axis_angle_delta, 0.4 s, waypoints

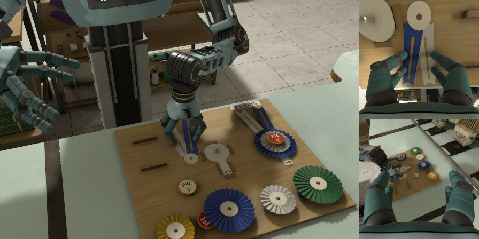R 521 -212 1150, 30 80 -52, 91 -40 -8, 112, tips 19 -66 131, 19 66 131, -19 66 131, -19 -66 131. L 396 70 845, 0 0 -100, -11 -99 0, 44, tips 19 30 132, 19 -31 132, -19 -36 132, -19 35 132. Base. Camera 1043 -186 1510, -70 27 -66, 35 94 0

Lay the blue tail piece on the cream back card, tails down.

right position: 0.0 0.0 0.0; rotation: -0.74 -0.67 0.04 0.1
left position: 0.0 0.1 0.9; rotation: 0.54 0.68 0.49 0.1; gripper: 2.9; thumb: 0.0 -1.1 -0.3; index: 0.0 1.5 -0.4; middle: 0.0 1.5 -0.4; ring: 0.0 -1.6 -0.4
base: 0.0 0.0 0.0
